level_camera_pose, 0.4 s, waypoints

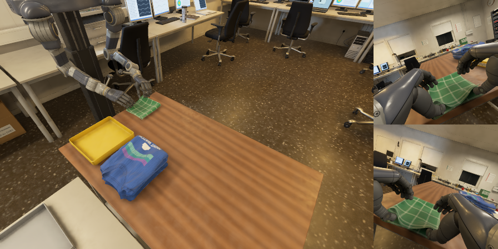R -342 670 913, 61 80 2, 67 -50 -54, 52, tips 15 13 124, 21 81 125, 4 80 125, -13 81 122, -28 84 110. L -281 670 995, 11 80 -59, -68 50 54, 53, tips 15 -13 125, 21 -81 125, 4 -81 125, -13 -81 122, -28 -82 109. Base. Camera 1514, 1 68 73, 100 -1 0
R414668478561580502567450446052t500500500i500500500m500500500r500500500l500500500 L430668499511580441432550554053t500500500i500500500m500500500r500500500l500500500 B500500500

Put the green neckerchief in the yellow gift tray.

R410667482561579501567448446055t500499500i500501500m500501500r500501500 L426667502513579440433552553055t500501500i500499500m500499500r500498500l500498500
